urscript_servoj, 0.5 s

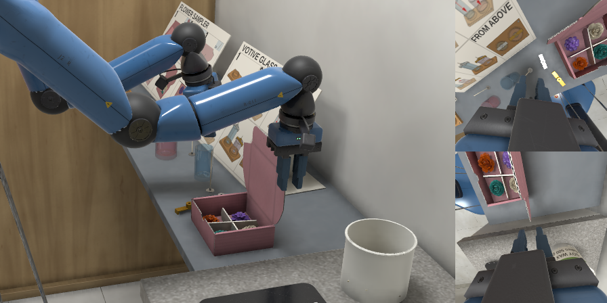R joints -8 38 70 3 -107 -89, 637 -125 187, 0 5 -100, 99 14 0, 22. L joints -6 11 109 -3 -104 -28, 537 183 176, 27 3 -96, -51 -84 -17, 22. Torso joints 800. Base. Camera 220 -1407 848, 20 89 -41, 98 -20 5
servoj([-0.1404, 0.6579, 1.2152, 0.0550, -1.8690, -1.5539]) # right
rq_move(196) # right
servoj([-0.0994, 0.1916, 1.8964, -0.0603, -1.8148, -0.4890]) # left
rq_move(195) # left
set_torso([0.800])
set_base([0.000, 0.000, 0.0000])

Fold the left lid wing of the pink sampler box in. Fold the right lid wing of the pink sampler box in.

servoj([-0.1395, 0.6567, 1.2175, 0.0551, -1.8702, -1.5546]) # right
servoj([-0.0736, 0.4872, 1.5418, 0.0123, -1.9268, -1.1823]) # left
set_base([0.000, 0.000, -0.0001])
